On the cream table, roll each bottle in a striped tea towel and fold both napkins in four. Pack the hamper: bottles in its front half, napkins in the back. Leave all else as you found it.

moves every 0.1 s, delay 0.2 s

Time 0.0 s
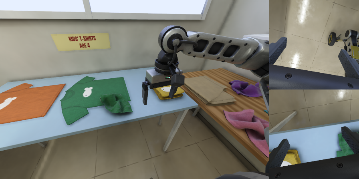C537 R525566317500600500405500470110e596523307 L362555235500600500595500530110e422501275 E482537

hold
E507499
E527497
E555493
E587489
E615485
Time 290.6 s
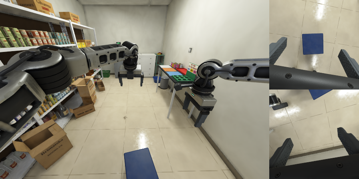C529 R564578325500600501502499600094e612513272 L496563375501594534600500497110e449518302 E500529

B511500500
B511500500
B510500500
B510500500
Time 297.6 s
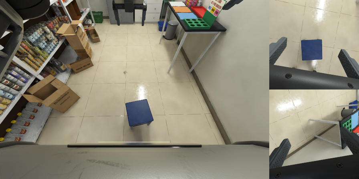C558 R577514359501573569502431573105e616495264 L496552379501594534600500497110e449508306 E500557

R509462520515500499500
R509463519515500500500
R508468517513500500500
R506473514511500500500
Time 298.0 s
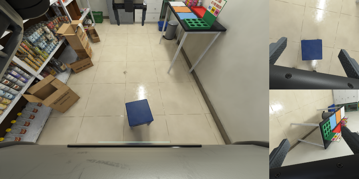C558 R581497368502555583501417555108e615494265 L496552379501594534600500497110e449507306 E500557

R504480510508500500500
R503486507506500500500e498496499
R502493503
hold
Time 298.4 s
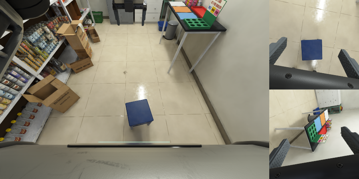C558 R584487374501542591501409542108e614492265 L496552379501594534600500497110e449507306 E500557

R500500500
hold
R500501500
R500504498499500500500 L498501498500498500500
R500508495497500500500 L496502495499496499500
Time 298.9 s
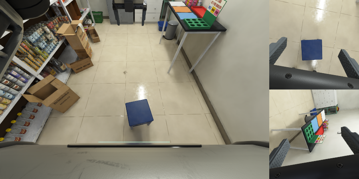C558 R584485374502541591501409541108e614492265 L496552379501594534600500497110e449507306 E500557

R500514492495500500500 L494503491499493499500
R500519489493500500500 L492504488498490498496
R500524485491500500500 L489505485498488498500
R500527483490500500500 L488506483498486498497
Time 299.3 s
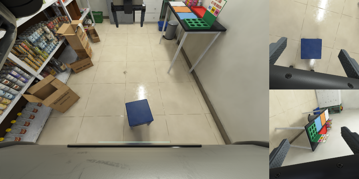C558 R584491371502547588501412547108e615494264 L494554376499595532600498507106e445507305 E500557

R500528483489500500500 L487506482497485497500
R500529483489500500497 L487507482497486497500
R500529483489500500500 L487507483497486498500
R500529482489500501500 L488507482497485498495
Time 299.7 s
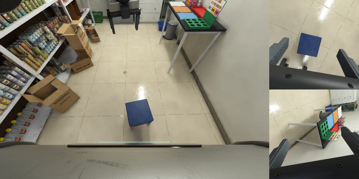C558 R584503363502560580501420560105e618496262 L488556368497596529596495528103e436505304 E500557

R500529482489500501500e504504495 L488506482497485497500
R500529482489500500500e504503495 L488506482497485497500
R499528482489500500500 L487507482497485498500
R499529482489500500497 L488507482497486498495
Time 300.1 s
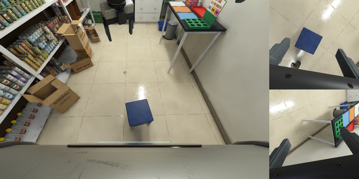C558 R584516355501573569501431573105e620499260 L482559360495597524586493550098e429504303 E500557

R500528482490500500500 L488507482497486498500
R500528482489500500500 L487507482497485497500
R500528482489500500500 L488507482497485497500
R500528482489500500500 L488506482497486498495
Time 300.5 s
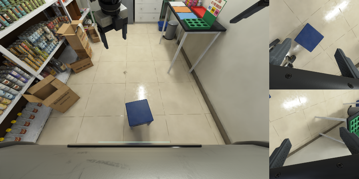C558 R584529347501583556502444583102e622502258 L477563352493598518573492568093e421505301 E500557

R500528482489500500500 L488506482497486498500
R500528482489500500497e502504498 L488506482497485497500
R499527482490500501500e502503497 L488507482497485497500
R499526481490500501500 L488507482497485498495
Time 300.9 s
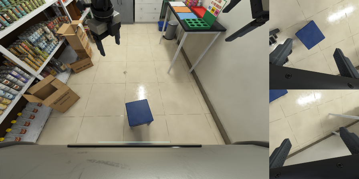C558 R584542339501591542501458591099e623505258 L472565344494599512555493583088e414505298 E500557

R500527481489500500500 L489506482497486498500
R500528482489500500500 L489506482497486498500
R500528482489500500500 L488507483498485498500e485499490
R500527481489500500497e502511502 L488507483498485497495e485499489
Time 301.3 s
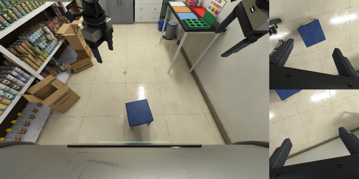C558 R584554331500596527502473596099e624508257 L466568336495600507535495594083e408506295 E500557

R500526481489500500500 L488506482497486497500
R500526482490500500500 L489506482497486498500
R500523484491500500500 L490506484497487498500
R500519486492500500500 L492505487498489498500
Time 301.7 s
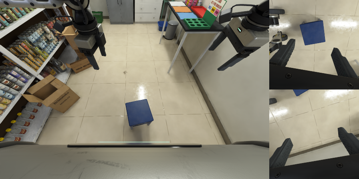C558 R584565323501599511502489599096e625511258 L461571328498600503513497599078e401506290 E500557

R500514490494500500500 L494503491498493499500
R500510494496500500500 L496502494499495499497
R500505497 L498501497
L499500499
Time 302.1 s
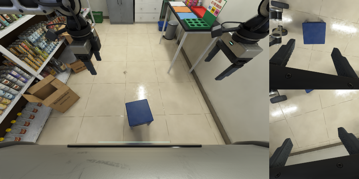C558 R584572318500600501502499600096e625513259 L458572324500600500500500600075e397507287 E500557

hold
L500500500
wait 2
E500491
E500467
E500436
